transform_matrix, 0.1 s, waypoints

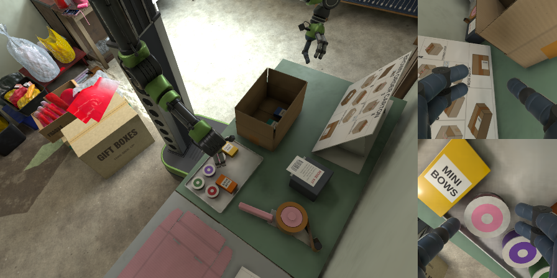R 359 -267 41, 4 2 -100, 63 -77 1, 62, tips 0 -40 145, 12 39 147, -12 39 146. L 589 239 206, 25 -87 -43, -61 20 -76, 44, tips 0 31 145, 12 -29 146, -12 -30 146. Base. Camera 698 -684 1007, -36 41 -84, 88 44 -16
right matrix: 0.773 0.634 0.040 0.359 0.633 -0.774 0.019 -0.267 0.043 0.011 -0.999 0.041; gripper: 0.062; thumb: 0.000 -0.040 0.145; index: 0.012 0.039 0.147; middle: -0.012 0.039 0.146
left matrix: -0.749 -0.615 0.247 0.589 -0.452 0.201 -0.869 0.239 0.484 -0.763 -0.429 0.206; gripper: 0.044; thumb: 0.000 0.031 0.145; index: 0.012 -0.029 0.146; middle: -0.012 -0.030 0.146
base: 0.000 0.000 0.000

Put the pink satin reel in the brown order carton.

right matrix: 0.773 0.634 0.035 0.359 0.634 -0.773 0.018 -0.267 0.038 0.008 -0.999 0.025; gripper: 0.054; thumb: 0.000 -0.035 0.145; index: 0.012 0.034 0.147; middle: -0.012 0.034 0.146
left matrix: -0.745 -0.621 0.245 0.589 -0.453 0.200 -0.869 0.240 0.490 -0.758 -0.430 0.206; gripper: 0.045; thumb: 0.000 0.032 0.145; index: 0.012 -0.030 0.147
